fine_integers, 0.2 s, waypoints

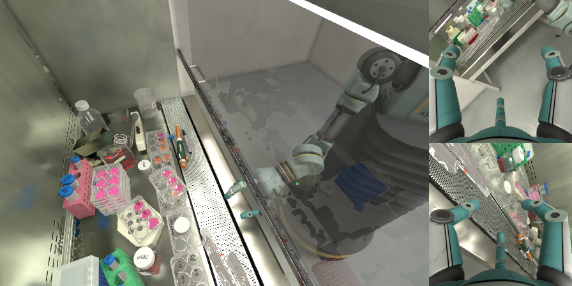R 518 -481 104, 61 -64 -47, -46 -77 44, 84, tips 0 -50 147, 43 25 147, -43 25 147. L 403 19 229, 34 -79 -50, -91 -41 2, 142, tips 0 82 147, 71 -41 147, -71 -41 147. Camera 792 -430 677, -60 -27 -76, -42 91 1
51756,-48122,10383,22352,-3152,10620,8395,0,-4999,14673,4288,2489,14670,-4348,2539,14696,40268,1928,22903,19597,-12543,11103,14210,0,8202,14656,7111,-4104,14652,-7110,-4105,14652

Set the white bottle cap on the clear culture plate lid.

done
